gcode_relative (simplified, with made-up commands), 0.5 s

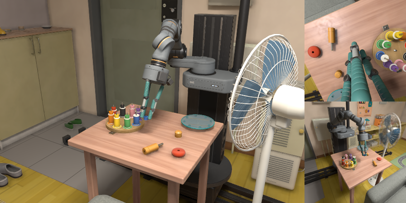R 673 -24 104, 41 -5 -91, 33 -92 21, 24. Base. Camera 1534 492 550, -81 -46 -36, -49 87 0

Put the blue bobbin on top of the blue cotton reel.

G91 G1 X-53.0 Y-73.5 Z10.6 A0.0 B0.2 C2.4 S20.0
